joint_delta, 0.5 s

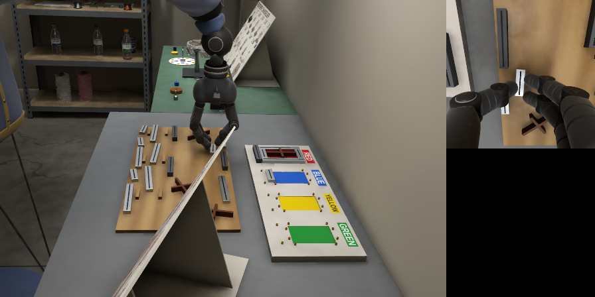R joints 116 7 -117 100 -62 21 -5, 717 112 43, 0 1 -100, -99 -12 0, 8, tips 0 -16 176, 15 14 178, -15 15 178. Torso joints 532. Base. Camera 854 -1009 561, -9 90 -43, 99 12 4

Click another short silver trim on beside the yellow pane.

R495499498500502494500492t500507499i500493499m500494499 B500500500
